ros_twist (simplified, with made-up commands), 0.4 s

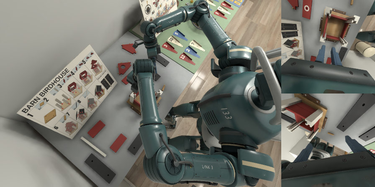R 396 -212 167, -37 32 -87, 14 -91 -40, 108. L 450 -13 211, 0 0 -100, -91 41 0, 20. Base. Camera 443 249 819, -1 -38 -92, -97 -21 10

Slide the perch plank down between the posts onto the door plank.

right_twist: {linear: {x: 0.120, y: 0.019, z: -0.036}, angular: {x: -0.42, y: -0.17, z: -0.49}}
right_gripper: {position: 0.108}
left_twist: {linear: {x: 0.000, y: 0.000, z: 0.000}, angular: {x: 0.00, y: 0.00, z: 0.00}}
left_gripper: {position: 0.020}
cmd_vel: {linear: {x: 0.000, y: 0.000}, angular: {z: 0.000}}
